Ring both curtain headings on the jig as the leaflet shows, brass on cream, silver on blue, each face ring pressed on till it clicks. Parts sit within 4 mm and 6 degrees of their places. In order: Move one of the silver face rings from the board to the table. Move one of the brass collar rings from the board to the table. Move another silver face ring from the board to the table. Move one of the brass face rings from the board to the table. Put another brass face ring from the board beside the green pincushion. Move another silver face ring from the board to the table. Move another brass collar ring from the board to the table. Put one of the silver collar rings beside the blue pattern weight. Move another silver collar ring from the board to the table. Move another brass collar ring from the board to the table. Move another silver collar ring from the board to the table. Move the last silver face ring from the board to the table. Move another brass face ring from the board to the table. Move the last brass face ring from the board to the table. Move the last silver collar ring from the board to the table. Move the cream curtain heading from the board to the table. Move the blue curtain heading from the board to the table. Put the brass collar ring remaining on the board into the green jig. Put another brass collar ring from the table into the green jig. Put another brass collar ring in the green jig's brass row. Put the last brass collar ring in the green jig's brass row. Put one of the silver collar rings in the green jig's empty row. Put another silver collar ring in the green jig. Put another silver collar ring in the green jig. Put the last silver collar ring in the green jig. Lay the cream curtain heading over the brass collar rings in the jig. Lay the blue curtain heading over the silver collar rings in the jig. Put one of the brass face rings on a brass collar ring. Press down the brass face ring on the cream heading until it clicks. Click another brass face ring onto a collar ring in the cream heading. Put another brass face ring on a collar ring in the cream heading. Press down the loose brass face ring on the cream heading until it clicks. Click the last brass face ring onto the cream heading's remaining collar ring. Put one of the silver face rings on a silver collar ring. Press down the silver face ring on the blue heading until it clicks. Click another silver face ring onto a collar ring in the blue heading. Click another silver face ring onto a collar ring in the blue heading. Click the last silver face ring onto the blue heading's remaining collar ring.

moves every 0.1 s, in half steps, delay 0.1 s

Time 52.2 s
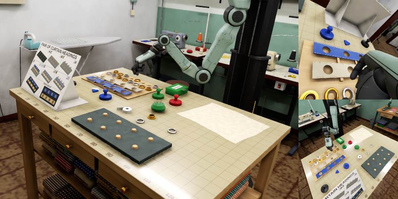C522 R497630673500600500402500481030t522522629i522589630m508553589r487548579e594624679

R473518599
R475530593502498501500
R481534577
R486532557
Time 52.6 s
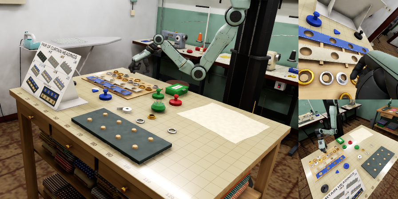C522 R491636693501600500402501480030t522522629i522589630m508553589r487548579e591622686

R493518530
R497506508
hold
hold
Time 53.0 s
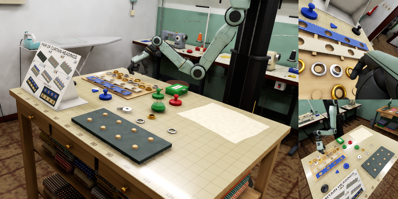C522 R490638697500600500402500480030t522522629i522589630m508553589r487548579e591622687

R501524498
R500550497499500502500
R500552497
R500540500
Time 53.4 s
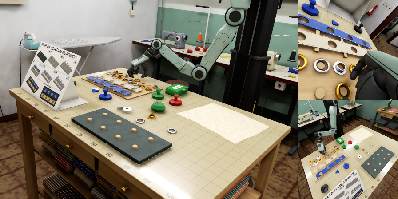C522 R490646697500600500402500480030t522522629i522589630m508553589r487548579e594624686

R500522500
hold
Ri500501501
hold
Rt500502500i500499501
Rt501505500i501495500
